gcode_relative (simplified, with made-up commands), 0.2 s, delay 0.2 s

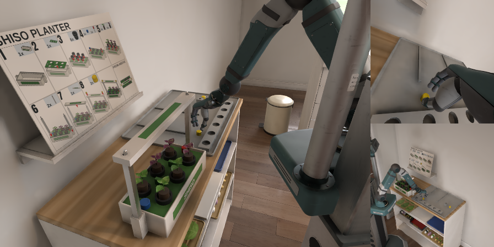R 406 381 911, -9 15 -99, 85 53 1, 27, tips 15 26 124, 21 68 126, 4 68 126. Base. Camera -466 497 1438, 86 -6 -51, -9 -100 -4

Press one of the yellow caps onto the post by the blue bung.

G91 G1 X-0.1 Y0.6 Z-0.5 A0.0 B0.0 C0.0 S27.8
